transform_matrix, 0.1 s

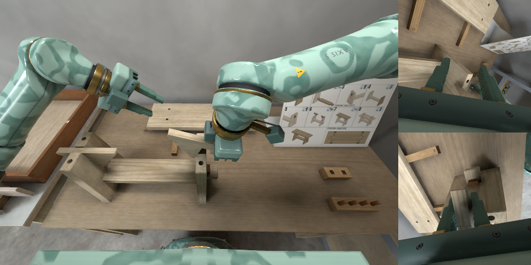R 358 -53 996, 17 4 -98, -98 4 -17, 22. L 471 130 1047, 20 -68 -71, 18 -68 71, 48. Base. Head 0 52. Camera 155 -2 1329, 62 0 -79, 0 -100 0
right matrix: -0.033 -0.985 0.169 0.358 -0.998 0.041 0.044 -0.053 -0.050 -0.168 -0.985 0.996; gripper: 0.022
left matrix: 0.964 0.181 0.197 0.471 0.267 -0.683 -0.680 0.130 0.011 0.708 -0.706 1.047; gripper: 0.048
base: 0.000 0.000 0.000
head: 0.002 0.908

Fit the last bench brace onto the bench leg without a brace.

right matrix: -0.025 -0.978 0.209 0.357 -0.999 0.028 0.014 -0.051 -0.020 -0.209 -0.978 0.985; gripper: 0.000
left matrix: 0.963 0.181 0.197 0.472 0.268 -0.682 -0.680 0.131 0.011 0.708 -0.706 1.047
